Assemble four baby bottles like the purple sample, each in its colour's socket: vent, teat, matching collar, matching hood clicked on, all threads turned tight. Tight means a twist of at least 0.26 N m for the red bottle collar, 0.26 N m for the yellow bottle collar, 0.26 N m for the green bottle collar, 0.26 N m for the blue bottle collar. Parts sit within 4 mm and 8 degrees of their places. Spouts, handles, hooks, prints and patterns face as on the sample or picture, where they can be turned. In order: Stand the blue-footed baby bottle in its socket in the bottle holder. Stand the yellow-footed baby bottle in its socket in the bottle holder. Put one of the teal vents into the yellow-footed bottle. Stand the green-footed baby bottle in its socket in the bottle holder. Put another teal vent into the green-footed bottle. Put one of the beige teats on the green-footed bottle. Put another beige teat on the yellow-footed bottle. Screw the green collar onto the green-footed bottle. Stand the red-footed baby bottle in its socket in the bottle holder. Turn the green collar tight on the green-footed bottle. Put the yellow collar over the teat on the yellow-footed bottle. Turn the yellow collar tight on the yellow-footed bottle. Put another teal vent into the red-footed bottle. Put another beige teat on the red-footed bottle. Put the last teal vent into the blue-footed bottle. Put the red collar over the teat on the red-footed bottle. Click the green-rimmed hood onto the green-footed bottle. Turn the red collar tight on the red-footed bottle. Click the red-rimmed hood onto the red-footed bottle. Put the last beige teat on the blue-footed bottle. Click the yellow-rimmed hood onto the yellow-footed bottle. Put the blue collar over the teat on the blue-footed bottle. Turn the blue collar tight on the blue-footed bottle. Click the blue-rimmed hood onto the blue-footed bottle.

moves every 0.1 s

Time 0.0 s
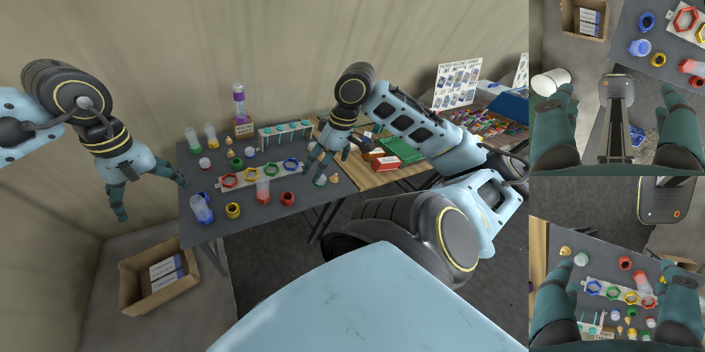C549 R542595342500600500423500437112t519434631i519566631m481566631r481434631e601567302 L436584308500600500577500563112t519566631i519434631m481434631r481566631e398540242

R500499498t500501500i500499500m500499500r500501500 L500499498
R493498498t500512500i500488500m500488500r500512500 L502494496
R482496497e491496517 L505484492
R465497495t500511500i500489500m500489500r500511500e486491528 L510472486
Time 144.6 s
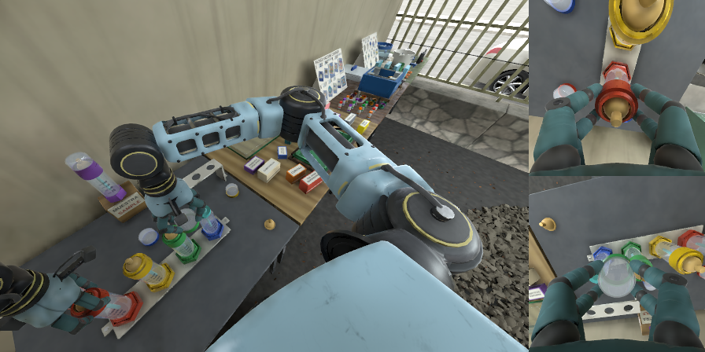C549 R446604303501600500423500436032t519476630i519524630m481524630r481476630e516553337 L401622262499600500582501442035t519525631i519474631m481474631r481525631e381561189

R453482487i500477491 L501503499499577500500
R466495491 L501503499499577500500
R479504495e482499490 L501503499499573500500e499498500
R491507498 L501503499499557499500
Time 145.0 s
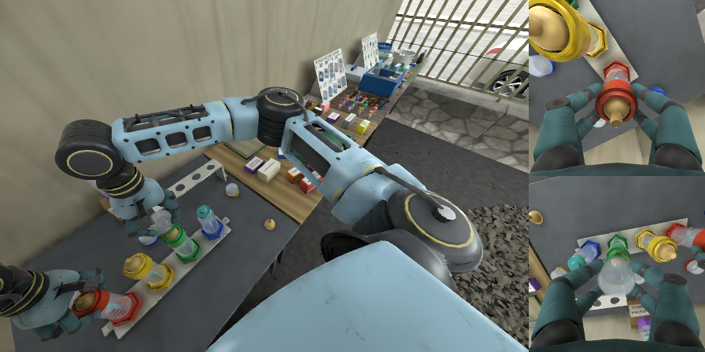C549 R435602300501600500423500436032t519476630i519524630m481524630r481476630e505551332 L401623262499600500514501401035t519525631i519474631m481474631r481525631e381561189

R497505499t500511497i500481494m500481494r500519494 L501503499499538500500
Rt500509498i500485495m500485495r500515495
hold
hold
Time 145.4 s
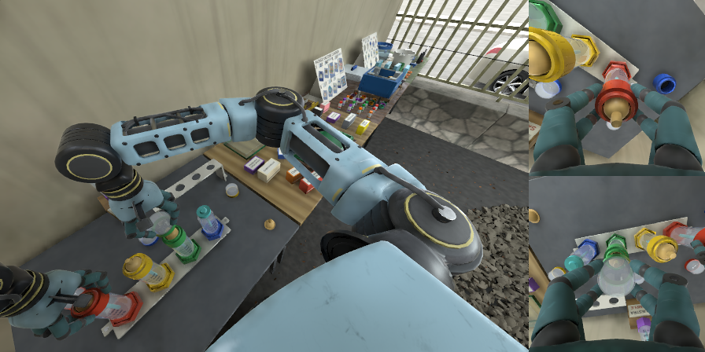C549 R434602300500600500423500436032t519476630i519524630m481524630r481475630e504551331 L401623262499600500490500400035t519525631i519474631m481474631r481525631e381560189

Ri500484495
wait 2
R501510500500501500500 L501501499500498499500t500492498i500514496m500514496r500487497
R501519501 L501500499500494499500t500501500i500501500m500501500r500501500
R501526501 L501500499500484500500t500502500i500498500m500498500r500502500
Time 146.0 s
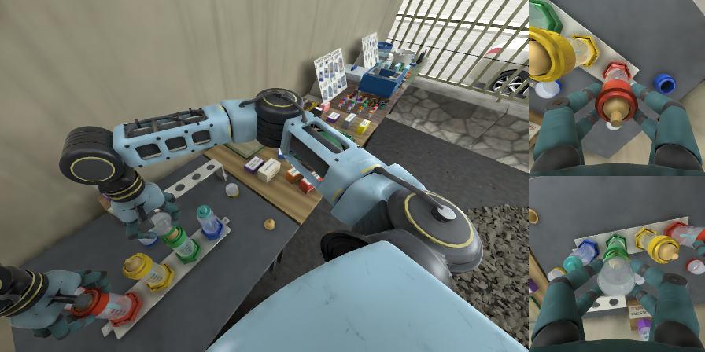C549 R434605300500600500423500437032t519476630i519524630m481524630r481475630e504552331 L401622262500600500492500400037t519526631i519473631m481473631r481526631e381560188

R501527501 L501499499499473500500t500504500i500496500m500496500r500504500
R502523500 L502499499499457500500t500508500i500492500m500492500r500508500
R502518499 L502499500500444500500t500509500i500491500m500491500r500509500
R502514499 L502499500500434500500t500506500i500495500m500495500r500506500
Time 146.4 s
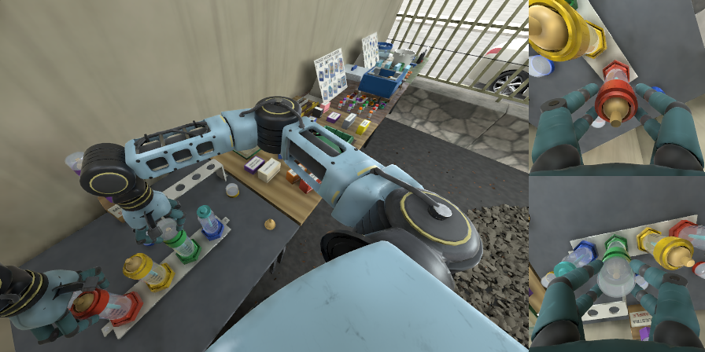C549 R434613300500600500422500437033t519475630i519524630m481524630r481475630e505556331 L401622262500600500531500405051t519533631i519466631m481466631r481533631e382561188

R502513499 L501499500500430500500e500499502
R501512500 L501499500500429500500
R501514500t500511497i500481494m500482495r500519494 L501499500500429501500
Rt500513496i500479493m500479493r500521493 L501500500500429500500
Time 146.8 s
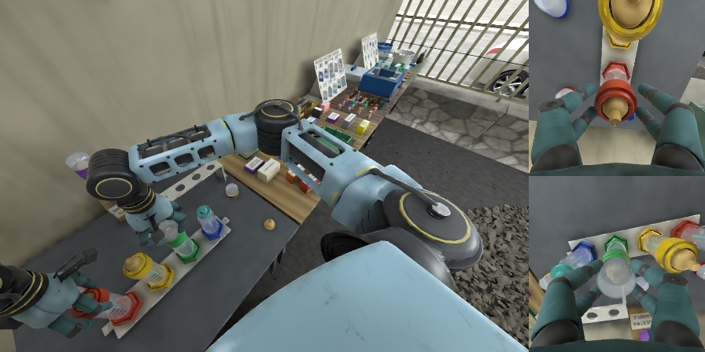C548 R434615301500600500422500437033t519475630i519524630m481524630r481475630e504557332 L401623262500600500588500453055t519536631i519464631m481464631r481535631e381561189

Rt500515495i500476491m500476491r500524492 L500500501500428500500
R501507500 L499500501500428500500
R502502500 L499500500500428500500
R502501500m500477492 L500500500500428500500e500499500
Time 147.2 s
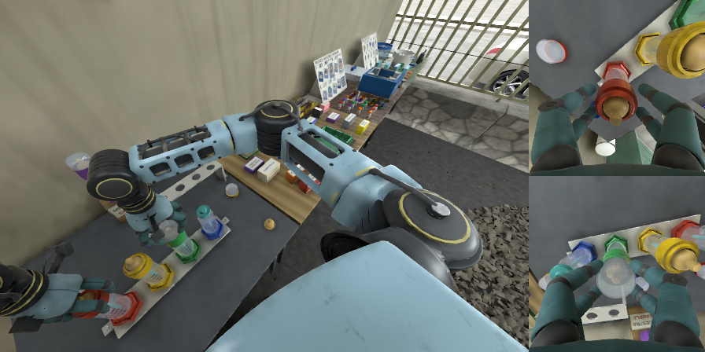C548 R434615301500600500423500437032t519476630i519524630m481524630r481475630e504557332 L401623262500600500596500529055t519536631i519464631m481464631r481535631e381562189

R502501500 L501500500500428501500
L502499500500429501500
L502499500500429500500
L502499500500429500500
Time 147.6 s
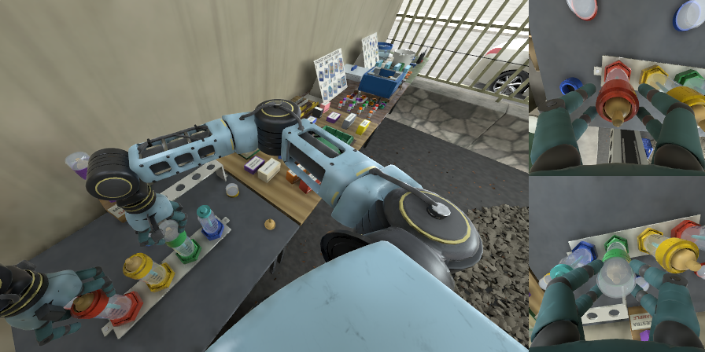C549 R434614300500600500423500437032t519476630i519524630m481524630r481475630e505557331 L401622262500600500556500583055t519536631i519464631m481464631r481535631e382562188

L501499500500428500500
L501499500500428500500
L501500500500428500500
L502500500500428500500e500500502
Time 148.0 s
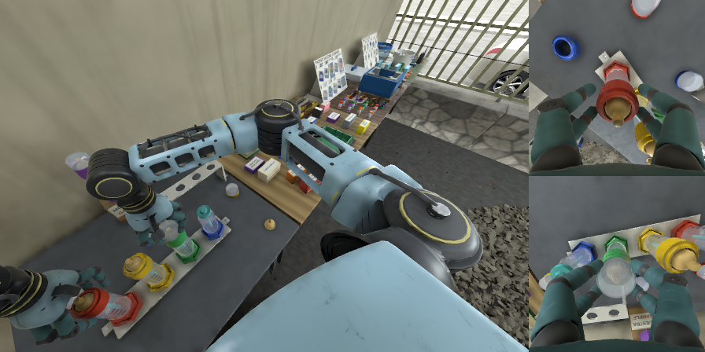C549 R434614300500600500423500437032t519476630i519524630m481524630r481475630e505557331 L401622262500600500471500596055t519536631i519464631m481464631r481535631e382563188

L502500500499429500500
L502499500499429500500
L501499500500428500500
L501499500500428500500
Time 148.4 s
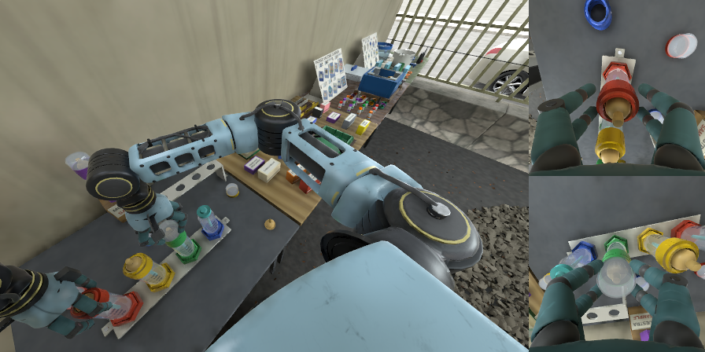C549 R434614300500600500423500437032t519476630i519524630m481524630r481475630e505557331 L401622262500600500412500547055t519536631i519464631m481464631r481535631e382563188

L501500500500428500500
L501500500500429500500e500499502
L501500500500428500500
L501499500500428500500
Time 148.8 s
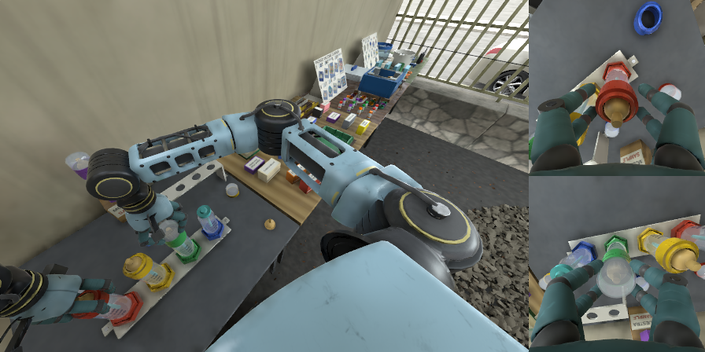C549 R434614300500600500423500437032t519476630i519524630m481524630r481475630e505557331 L401622262500600500404500471055t519536631i519464631m481464631r481535631e382563188

L502499500500432500500
L502499500500450500500
hold
L501500500
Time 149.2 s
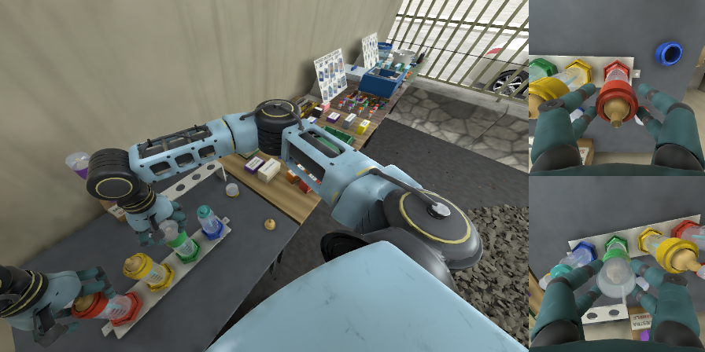C549 R434614300500600500423500437032t519476630i519524630m481524630r481475630e505557331 L401622262500600500436500423055t519536631i519464631m481464631r481535631e382564188

hold
hold
hold
R501503500500502500500t500507499i500488497m500488497r500512497 L501500500499503500500t499488500i500512500m500512500r500488500
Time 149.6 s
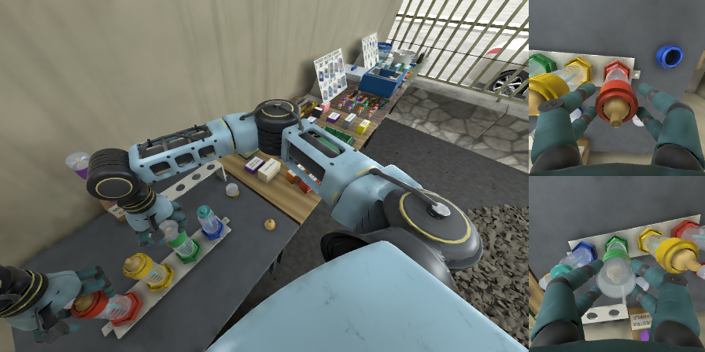C549 R434614300500600500423500437032t519476630i519524630m481524630r481475630e505557331 L401622262500600500440500420055t519535631i519465631m481465631r481535631e382564188

R501504500500504500500t500499500i500499500m500499500r500499500 L501501500499508500500
R501505500500511500500t500498500i500502500m500502500r500498500 L502502500500520500500t500488500i500512500m500512500r500488500
R502505500500517500500t500496500i500504500m500504500r500496500e500500500 L501502500500534500500t500499499i500503499m500503499r500497499
R502501500500522500500t500490500i500512500m500511500r500490500e500498500 L501503500500550500500t500494498i500513497m500513497r500487497
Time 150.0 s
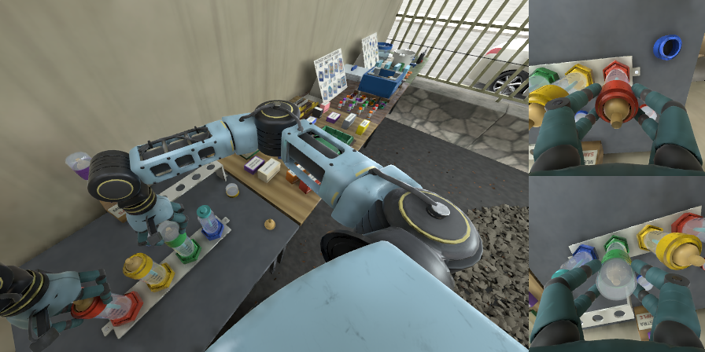C548 R434615301500600500417500444038t519473630i519527630m481527630r481472630e504557331 L401623262500600500427500431038t519526631i519472632m481472632r481528631e382564188

R501491500500523500500t499483500i500518500m500518500r500483500 L501503500500563500500t500487495i500522492m500522492r500477492
R501477500500522500500t499488501i500514501m500514501r500487501 L501503500500571500500t500484495i500525491m500525491r500474491
R503466501500520500500i500507501m500508501r500493501 L501502499500575500500
R514460505500514500500i500502500m500502500 L501502499500576500500t500486496
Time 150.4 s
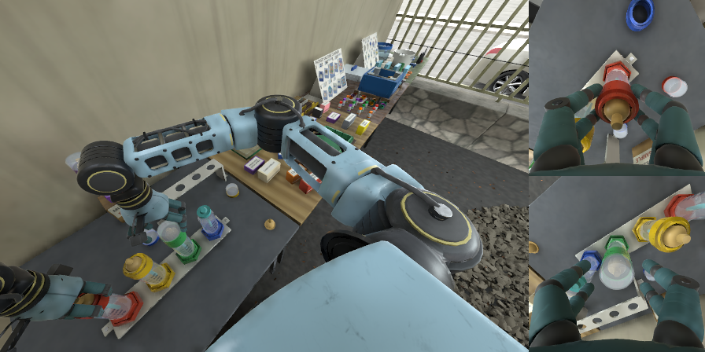C549 R435609301500600500405500468068t518458631i519542631m481542631r481458631e505555331 L401623262500600500400500506035t519525630i519474631m481474630r481527631e382564188

R528461511 L502502500500576500500e499496501
R542465517 L502502500500576500500
R552471521e549487520 L502502500500576500500
R557477523 L502502500500577500500
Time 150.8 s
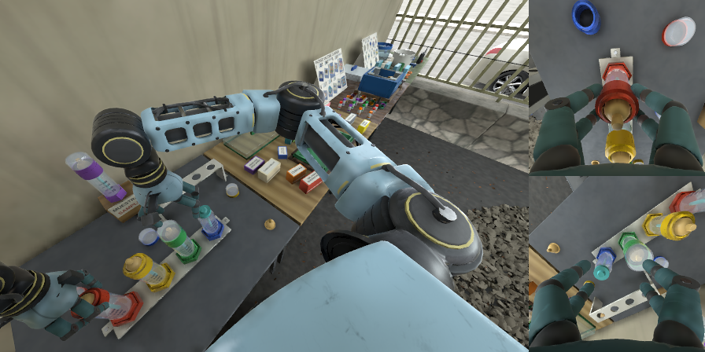C549 R447598306499600500404500472068t518458631i519542631m481542631r481458631e515550336 L401623262500600500437500577035t519525630i519474630m481474630r481527631e382563188

R559481524 L502502500500577500500
R556487522 L501502499500577500500
R551494520 L501502499500576500500
R538500515 L501502499500576500500
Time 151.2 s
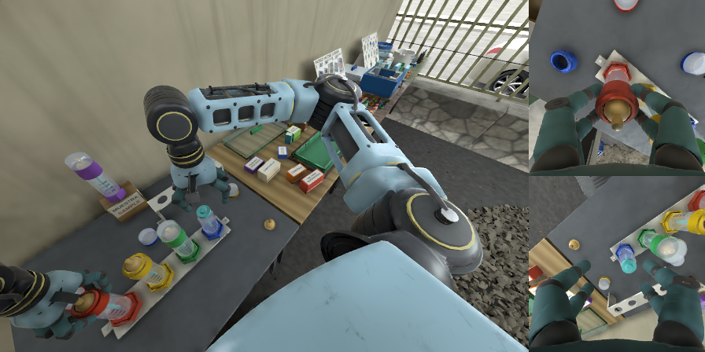C549 R462594312499600500404499472068t518458631i519542631m481542631r481458631e532549341 L401623262500600500505500600035t519525630i519474630m481474630r481527631e381563188

R525505510 L501502499500576500500e500498503
R513505505 L501502499500577500500
R506504501 L501502499500577500500
L501502499500576500500
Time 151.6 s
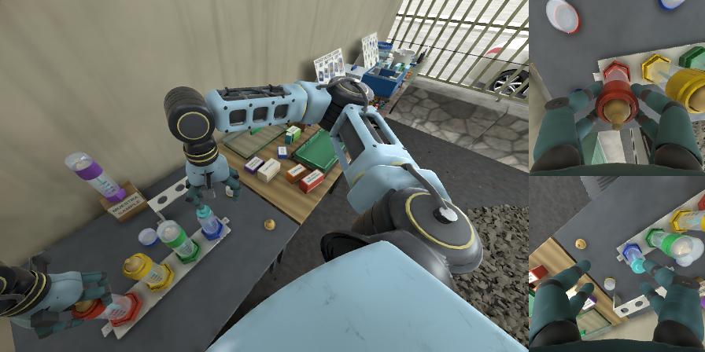C549 R468595315500600500404500472068t518458631i519542631m481542631r481458631e539550341 L401624262500600500577500564035t519525630i519474630m481474630r481527631e381562188

L501502499500576500500
L501502499500576500500e500498502
L501502499500577500500
L501502499500577500500
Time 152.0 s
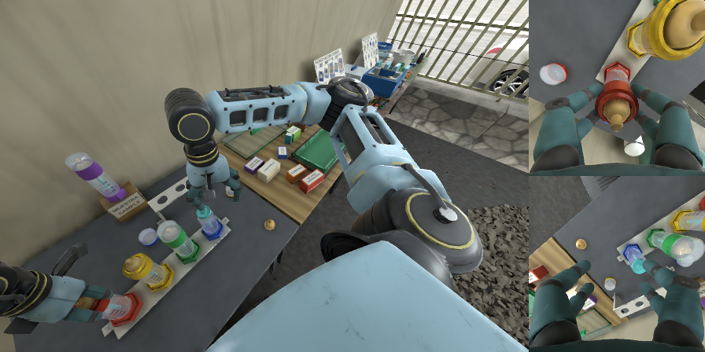C549 R468596314500600500404500472068t518458631i519542631m481542631r481458631e539550341 L401624262499600500597501476035t519525630i519474630m481474630r481527631e381562188

L501502499500576499500
L501502499500576499500
L501502499500576500500e500497503
L501502499500577500500
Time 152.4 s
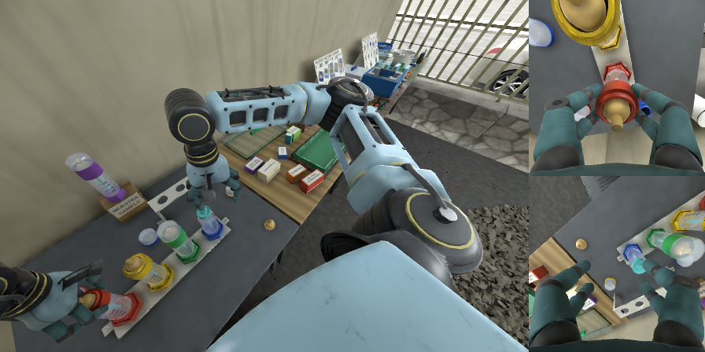C549 R468596314500600500404500472068t518458631i519542631m481542631r481458631e539550341 L401624262500600500548500413035t519525630i519474630m481474630r481527631e381562188

L501502499500573500500
L501502499500556500500
L501502499500535500500
hold
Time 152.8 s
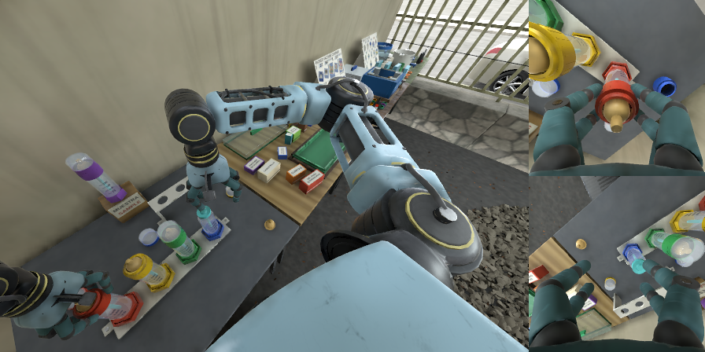C549 R468596314500600500404500472068t518458631i519542631m481542631r481458631e539550341 L401625262500600500492500400035t519525630i519474630m481474630r481527631e381561188

hold
Lt499487497i501524492m501523492r501474491
hold
Li501524492m501523492r501474491
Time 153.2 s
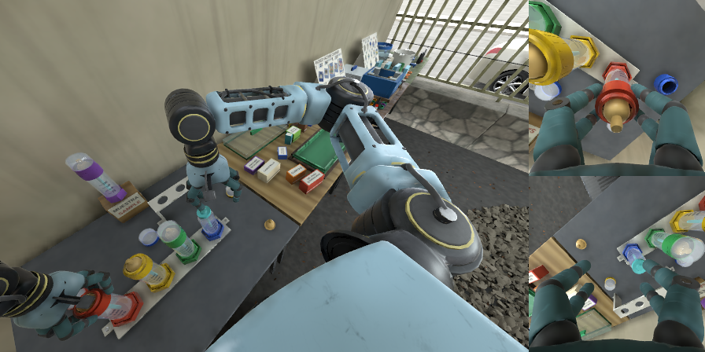C549 R468596314500600500404500472068t518458631i519542631m481542631r481458631e539550341 L401625262500600500489500401035t519525630i519474630m481474630r481527631e381561188

Li501524492m501523492r501475491
L500501499500499500500t500493499i501512497m501512497r501487497
L500500499500496500500t501500500i500499500m500501500r500499500
L500499499500489500500t500502500i500498500m500498500r500502500
L501498499500479500500t500504500i500496500m500496500r500504500
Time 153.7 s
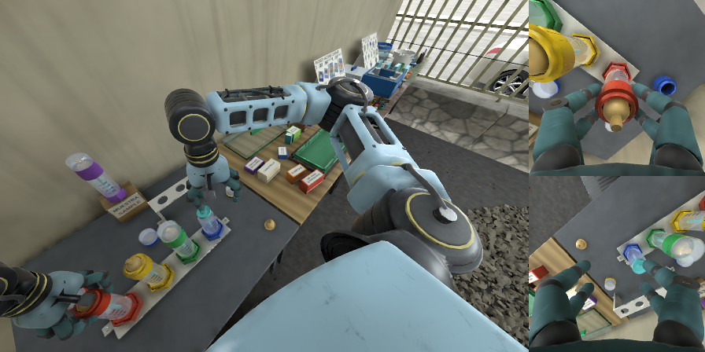C549 R468596314500600500404500472068t518458631i519542631m481542631r481458631e539550341 L401624262500600500495500400040t519527630i519471631m481472631r481529631e381561188

L501498499500465500500t499507500i500493500m500493500r500507500
L501498499500450500500t499508500i500492500m500492500r500507500
L501499499500438500500i500495500m500495500r500504500
L501499500500432500500t500503500e500500503
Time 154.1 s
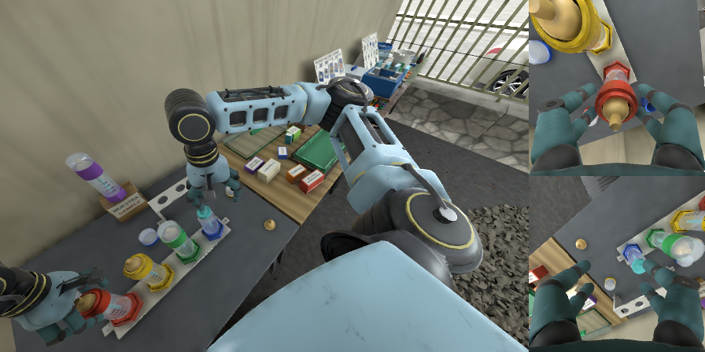C549 R468596314500600500404500472068t518458631i519542631m481542631r481458631e539550341 L401624262500600500547500412054t519535630i519465631m481465631r481535631e381562188

L501499500500429500500t500501500
L501499500500428501500t500500501
L501499499500428501500
L501500499500428500500
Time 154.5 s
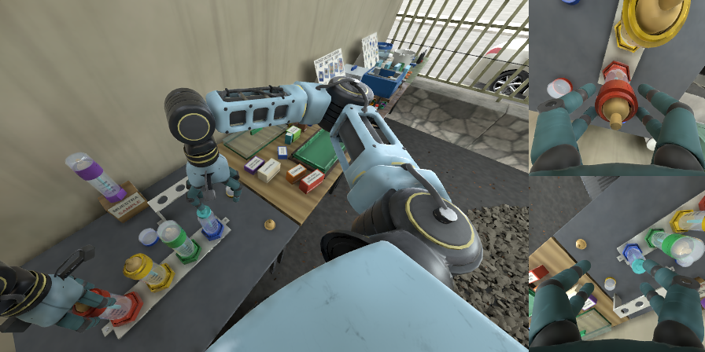C549 R468596314500600500404500472068t518458631i519542631m481542631r481458631e539550341 L401624262500600500596500471055t519535631i519465631m481465631r481535631e381562188

L501500499500428500500e500500502
L501500499500427500500
L501500499500427500500
L501499500500428501500
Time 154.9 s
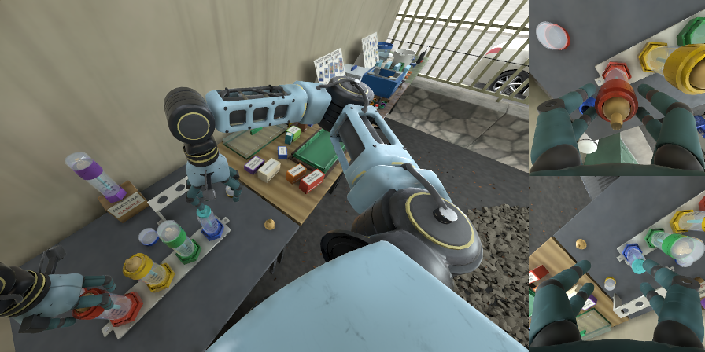C549 R468596314500600500404500472068t518458631i519542631m481542631r481458631e539550341 L401624262500600500588500548055t519535631i519465631m481465631r481535631e381562188

L501499500500440501500
L501499500500461500500
hold
L501500499500493500500
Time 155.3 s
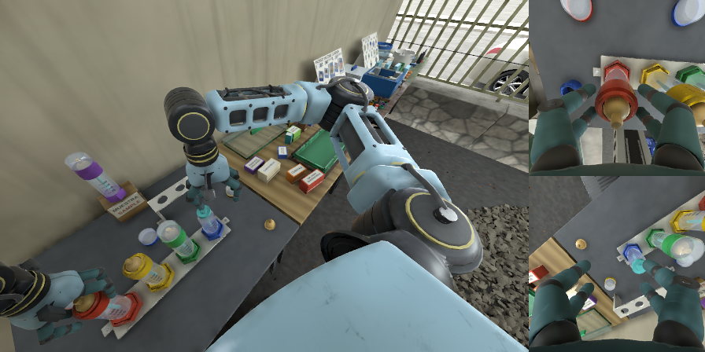C549 R468596314500600500404500472068t518458631i519542631m481542631r481458631e539550341 L401623262500600500559500581055t519535631i519465631m481465631r481535631e382562188

hold
hold
hold
L501500499500503500500t500494500i500506500m500506500r500494500
L501501499500508500500t500488500i500512500m500512500r500488500
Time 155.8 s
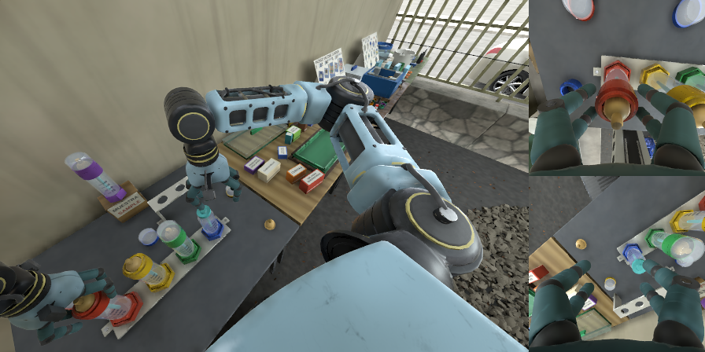C549 R468596314500600500404500472068t518458631i519542631m481542631r481458631e539550341 L401624262500600500559500581053t519534631i519465631m481466631r481534631e382562188

L500501499500520500500t500488500i500512500m500512500r500488500
L500502500500534500500t500499500i500502500m500502500r500498500
L501502500500551500500t500495498i500509498m500508498r500492498
L501503500500563500500t500488496i500519495m500518495r500483495e499497501
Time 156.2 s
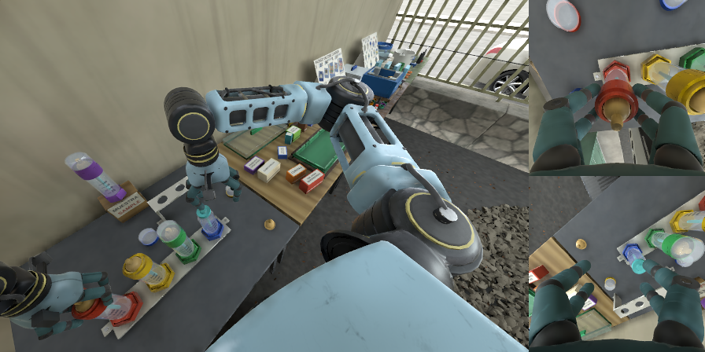C549 R468596314500600500404500472068t518458631i519542631m481542631r481458631e539550341 L401624262500600500580500559041t519528631i519471631m481472631r481527631e381563188

L501503500500571500500t500483495i500525492m500525492r500476492
L500502500500574500500m500524492
L501502500500576500500
L501502500500574499500
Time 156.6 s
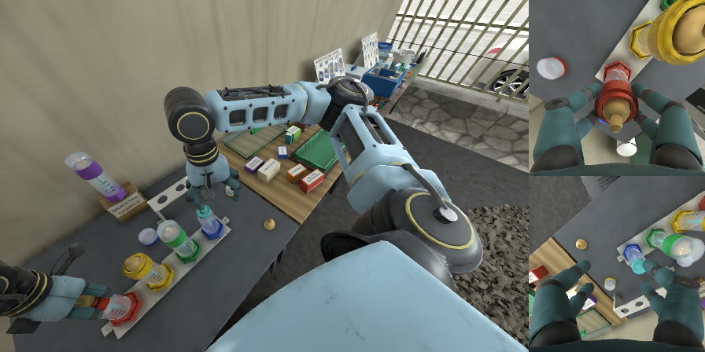C549 R468595315500600500404500472068t518458631i519542631m481542631r481458631e539550341 L401624262499600500599500485037t519526630i519473631m481474630r481525630e381561189

L501502500500563499500
L501502499500549499500
L501502499500536500500
L501502499500528500500
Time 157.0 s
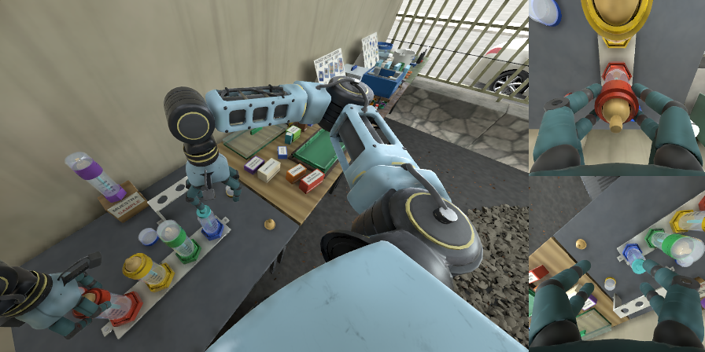C549 R468595315500600500404500472068t518458631i519542631m481542631r481458631e539550341 L401624262500600500573500431037t519526630i519473631m481474630r481525630e381562189

L501501500500524500500
L501501500500522500500
L501501500500522500500e500498503
L501502500500521500500
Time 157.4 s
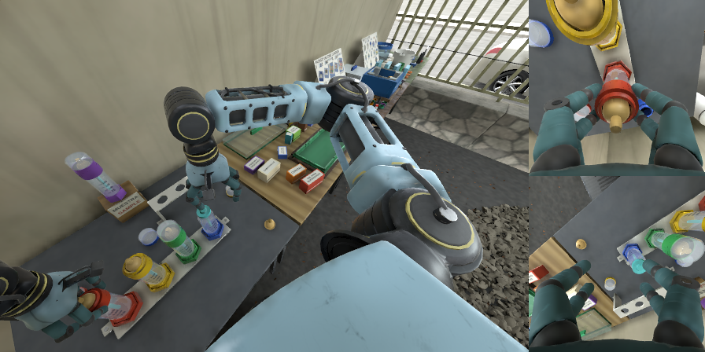C549 R468595315500600500404500472068t518458631i519542631m481542631r481458631e539550341 L401624262500600500556500417037t519526630i519473631m481474630r481525630e381561189

L501502500500521499500
R501500500 L501501500500521499500
L501501500500518500500
L501500500500499500500
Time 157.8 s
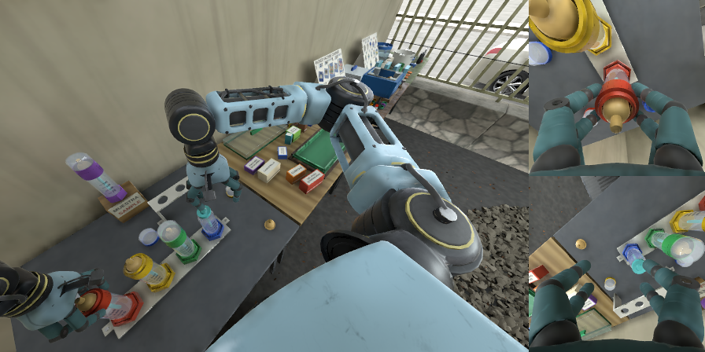C549 R468596315500600500404500472068t518458631i519542631m481542631r481458631e539550341 L401625262500600500535500406037t520526630i519473631m481475630r481525630e381561189

Lt498486496m501521493
hold
L501500500500499500500
hold
Rt500503500i500497500m500497500r500502500 Lt499487496i501521493m501519494r501481494
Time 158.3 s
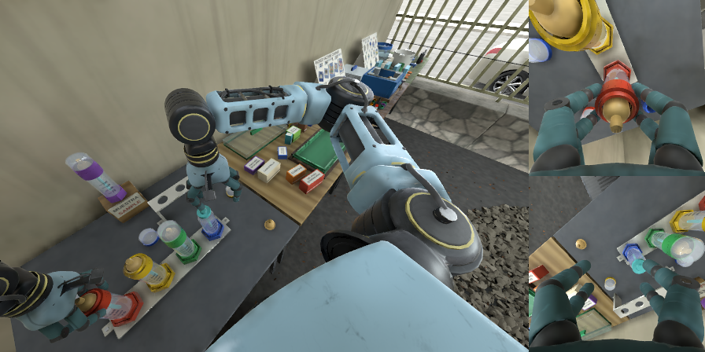C549 R468596315500600500404500472068t518458631i519542631m481542631r481458631e539550341 L401625262500600500540500408037t520526630i519473630m481475630r481524630e381562189

R507503502500498500500t500504500i500494500m500494500r500505500 L501501500t499494499i500510498m500509498r500491498
R515509506500496500500t500501500i500498500m500498500r500501500 L501502500t500501500i500499500m500499500r500501500
R525521511500493500500t500505500i500492500m500492500r500508500 L501504500500502500500t500502500i500497500m500497500r500503500
R533534515500491500500t500501500i500500501m500500501r500501500 L501505500500503500500t500504500i500495500m500495500r500504500
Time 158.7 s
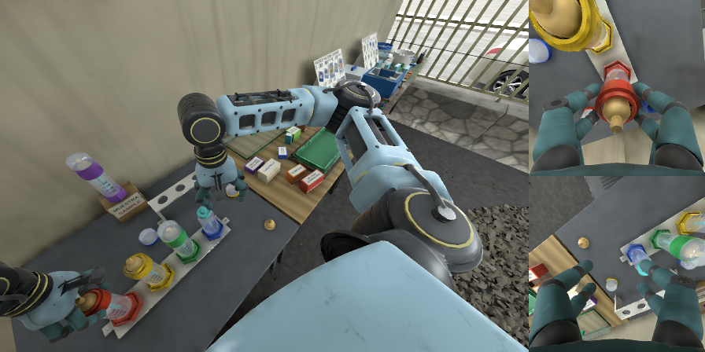C549 R473600317500600500405500468058t518462631i519536631m481536631r481463631e543552342 L401625262500600500539500408042t520529630i519471631m481473630r481527631e381562189

R537544518500490500500i500501500m500501500 L501504500500509500500t499513500i500487500m500486500r500514500
R539550519500490500500 L501501500500515500500t499515500i500486500m500483500r500517500
R539552518500490500500m500501500 L501493499500521500500t499509500i500491500m500489500r500512500
R539553517500490500500 L501485499500523500500r500505500
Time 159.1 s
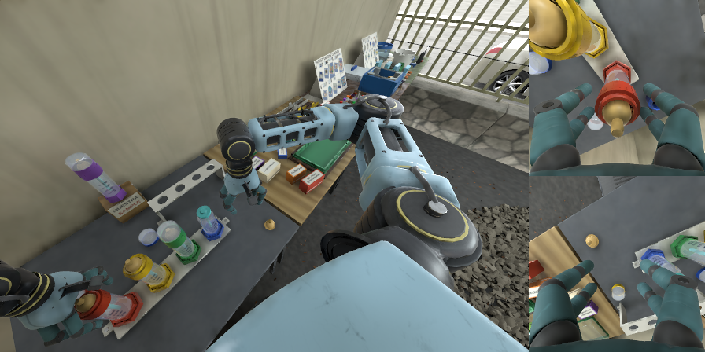C549 R484615323500600500410500457060t518462631i519539631m481538631r481462631e558558339 L401625262500600500523500403067t519542631i519459631m481459630r481541631e381562188

R538554516500490500500 L501471499500522501500
R536554516501489500500 L500458499500520501500m500500501
R533552515501489499500 L490459501500511500500
R529548513501490499500 L474469504500499500500
